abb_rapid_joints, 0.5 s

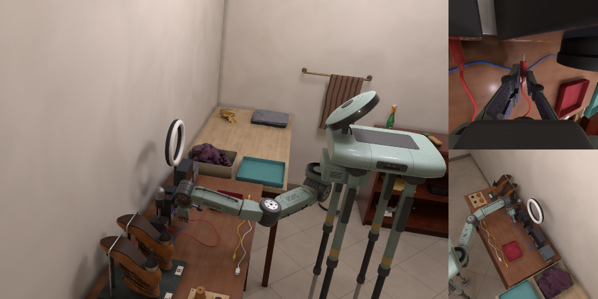R joints -58 90 78 60 -111 -93 -5, 825 206 861, 10 -46 -88, -1 -89 46, 10. Torso joints 590. Base. Camera 466 1672 1921, 12 -90 -42, -98 -17 8
MoveAbsJ [-58.3,90.1,77.9,59.6,-111.3,-93.0,-4.6], vmax, fine, tool0;
g_MoveTo 10.5;
Set_torso [589.9];
Set_base [0.0,0.0,0.0];

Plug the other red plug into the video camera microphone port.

MoveAbsJ [-56.3,89.8,78.2,56.6,-110.4,-92.6,-3.9], vmax, fine, tool0;
g_MoveTo 0.0;
